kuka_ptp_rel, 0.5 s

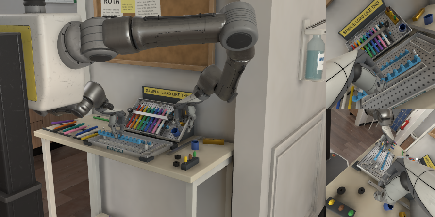R joints 74 80 -110 107 -39 34 88, 472 -272 117, -1 0 -100, -1 100 0, 8, tips 16 33 134, 17 67 136, 7 47 81, -11 44 71. L joints 34 27 -84 130 -6 -108 94, 417 23 53, 6 1 -100, -100 -3 -6, 0, tips 17 -39 134, 17 -62 135, 7 -49 68, -11 -47 60. Torso joints 822. Camera -645 -1021 545, 77 59 -25, 60 -80 -1

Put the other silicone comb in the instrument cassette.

R: PTP_REL {A1 -0.08, A2 0.04, A3 0.05, A4 -0.06, A5 0.09, A6 0.06, A7 -0.14}
L: PTP_REL {A1 -0.83, A2 -0.47, A3 -0.78, A4 -2.04, A5 -0.94, A6 1.74, A7 0.28}
L: GRIP(0.0)
